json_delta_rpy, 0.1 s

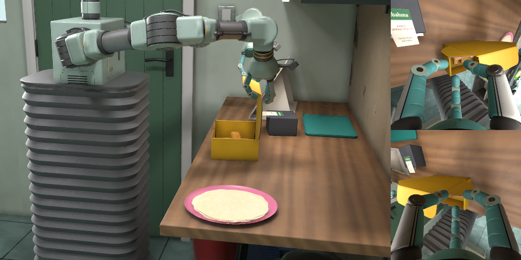R 636 -161 235, 4 48 -88, -49 -76 -43, 33, tips 0 -25 146, 21 12 146, -22 12 146. L 599 168 237, 9 -49 -87, 53 -72 45, 34, tips 0 25 147, 22 -13 147, -21 -13 146. Base. Camera 640 -1704 558, -13 95 -28, 99 14 2

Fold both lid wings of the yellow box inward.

{"right": {"position": {"x": -0.3, "y": -0.8, "z": 0.2}, "grip": 0.25}, "left": {"position": {"x": 0.7, "y": -2.7, "z": 0.2}, "grip": 0.25}}
